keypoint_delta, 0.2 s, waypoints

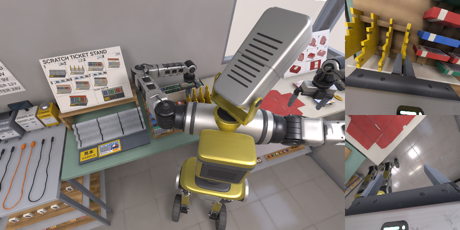R 592 575 550, 0 100 0, 98 0 -20, 110. L 79 742 826, 0 100 0, -95 0 -30, 6. Base. Camera 852, -2 75 66, 100 3 0

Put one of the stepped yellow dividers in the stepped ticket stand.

R500500500 L482458492506500500495500496 B500500500
